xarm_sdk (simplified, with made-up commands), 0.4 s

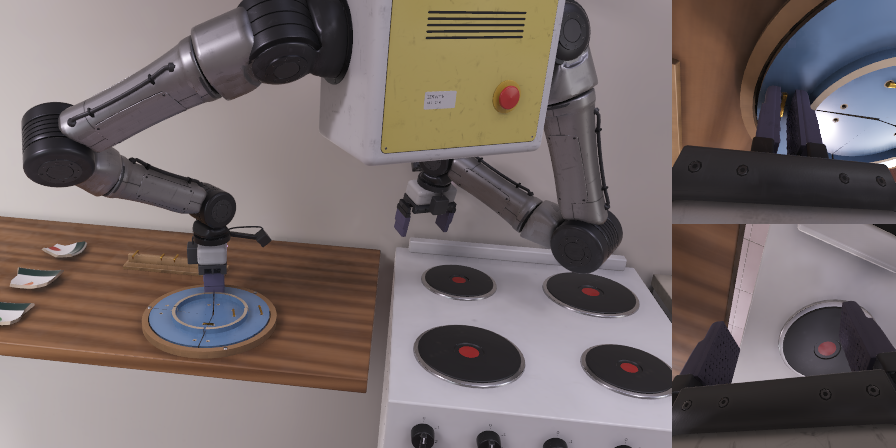R 293 -194 114, 21 3 -98, 1 -100 -3, 94. L 317 258 30, 1 -3 -100, -96 28 -2, 10. Base. Camera -875 561 678, 84 -39 -38, -41 -91 5
right.set_servo_cartesian([292.6, -194.3, 114.5, -178.4, -12.3, 0.1])
right.set_gripper_position(850)
left.set_servo_cartesian([317.3, 257.9, 29.6, -179.1, -1.3, -106.1])
left.set_gripper_position(94)
base.move(0.0, 0.0, 0.0)

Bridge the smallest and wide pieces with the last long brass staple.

right.set_servo_cartesian([292.6, -194.3, 114.4, -178.4, -12.2, 0.1])
left.set_servo_cartesian([335.4, 268.9, 53.5, -180.0, 0.0, -99.3])
left.set_gripper_position(79)
base.move(-0.1, -0.1, 0.0)
